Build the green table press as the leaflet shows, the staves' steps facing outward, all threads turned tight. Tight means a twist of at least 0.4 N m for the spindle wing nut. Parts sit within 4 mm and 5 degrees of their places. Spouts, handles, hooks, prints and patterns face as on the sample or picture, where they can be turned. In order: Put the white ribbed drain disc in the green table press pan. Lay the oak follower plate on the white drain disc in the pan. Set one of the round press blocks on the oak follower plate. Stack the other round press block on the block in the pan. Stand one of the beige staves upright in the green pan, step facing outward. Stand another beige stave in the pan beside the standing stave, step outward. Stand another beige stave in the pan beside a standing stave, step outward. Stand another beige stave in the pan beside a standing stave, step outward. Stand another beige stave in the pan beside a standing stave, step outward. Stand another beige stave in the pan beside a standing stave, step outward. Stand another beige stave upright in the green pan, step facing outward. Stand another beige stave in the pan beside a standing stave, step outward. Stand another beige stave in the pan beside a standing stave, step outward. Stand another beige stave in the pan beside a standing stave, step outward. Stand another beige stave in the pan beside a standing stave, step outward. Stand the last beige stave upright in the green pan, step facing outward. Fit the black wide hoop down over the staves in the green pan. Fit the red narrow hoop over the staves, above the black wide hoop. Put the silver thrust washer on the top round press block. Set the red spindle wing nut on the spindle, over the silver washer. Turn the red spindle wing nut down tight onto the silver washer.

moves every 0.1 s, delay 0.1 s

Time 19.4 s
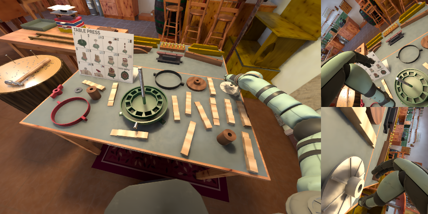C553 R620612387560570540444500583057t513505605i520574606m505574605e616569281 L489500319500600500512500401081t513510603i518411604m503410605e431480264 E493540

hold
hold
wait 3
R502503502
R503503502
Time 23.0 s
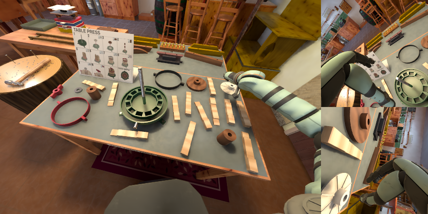C553 R605598377558566547442493581029t513511605i520546606m505559605e623566272 L489500319500600500512500401081t513510603i518411604m503410605e432480264 E493540

R462469483503497501500t500504500i499496499m500498500
R462470483503497501500t500506500m500496500
R461472483503498501500t500503501m500497501
R460473483503498501500t500505500m500496500
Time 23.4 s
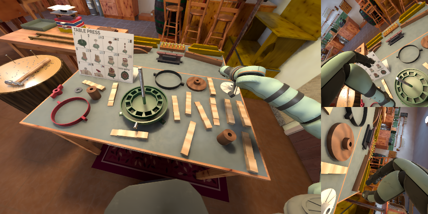C553 R588584369556564553439488578018t513518604i519542605m505555605e625564272 L489500319500600500512500401081t513510603i518411604m503410605e432480264 E493540

R459474483502498501500t500506500m500496500
R458475483501498501500t500506500m500495500e485499522
R457477483501498500500t500506500e481500526
R457479483501499500500t500505500m500495500e475502530
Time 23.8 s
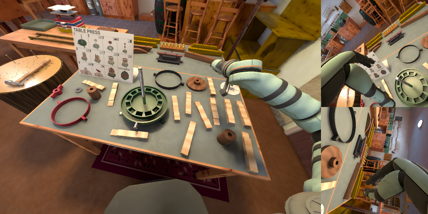C553 R569572360553562557437484576009t513524604i520541605m505550605e620564278 L489500319500600500512500401081t513510603i518411604m503410605e432480264 E493540

R456480483501499501500t500505500m500495500
R455481483t499505500m500495500
R455483483500499500500t499505500m500496500
R454485484499498499500t500505500m500497500
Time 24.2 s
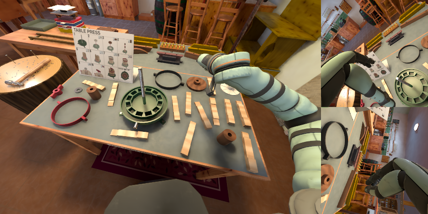C553 R548562352552561559436482575000t513530605i520541605m505545605e608565291 L489500319500600500512500401081t513510603i518411604m503410605e432480264 E493540

R454486484t500505500
R454487485499499500500t501506498i500497499m500497499
R453488486498499500500t502515494i498493497m499493496e446479526
R451489486498499499500e452458523
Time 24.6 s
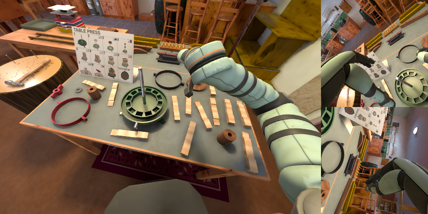C553 R527555344551562560434483574000t513534605i520542605m505542605e587564304 L490500319500600500512500401081t513510603i518411604m503410605e432480264 E493540

R451490487498499499500t501507497i499497498m500497498e456443517
R452492490496499500500t500502500i500499500m501499500e456438510
R452494493495499500500e454442503
R454498500493499499500t500502499e452460499
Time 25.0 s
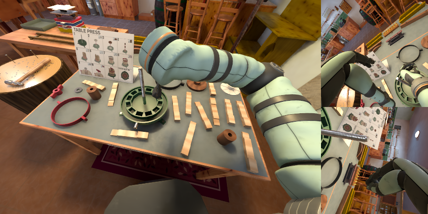C553 R504550337552563558433487573000t513536604i520542605m505541605e569543311 L490500319500600500512500401081t513510603i518411604m503410605e432480264 E493540

R457500506492499499500t500502499m499499499e451482497
R466505509492499500500e458498497
R477507511493499500500t500503499e468505497
R488507510495499500500t500504499m500498499
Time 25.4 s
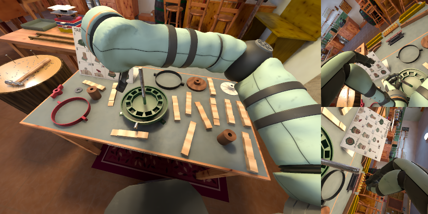C553 R485550338553567552433497574000t513535604i520541605m505541605e552534311 L490500319500600500512500401081t513510603i518411604m503410605e433480264 E493540

R496506507
R500504504499500501500
R501502503
hold
